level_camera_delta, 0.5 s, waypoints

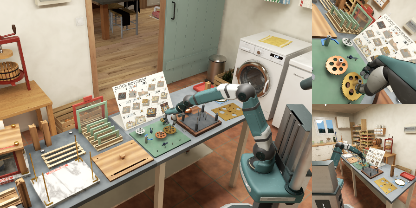R 128 1108 1543, 1 100 0, -82 1 58, 27, tips 15 26 125, 21 68 126, 4 68 125. Base. Camera 1186, 2 53 85, 100 -3 0

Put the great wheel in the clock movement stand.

R500519500500500501499t500500500i500499500m500500500 B500500500
